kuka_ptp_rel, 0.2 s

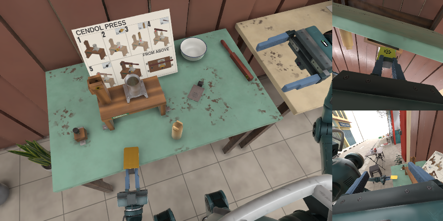R joints 56 44 -1 99 -51 89 -30, 404 -215 478, 2 99 -14, 100 -2 4, 110. L joints -34 7 -1 108 -16 30 21, 376 204 32, 95 -23 20, 24 97 0, 23. Torso joints 343. Base. Camera 199 117 848, 43 -14 -89, -32 -95 0

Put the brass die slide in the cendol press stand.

L: PTP_REL {A1 -0.07, A2 0.01, A3 -0.01, A4 0.17, A5 -0.01, A6 -0.10, A7 0.01}
L: GRIP(0.1)
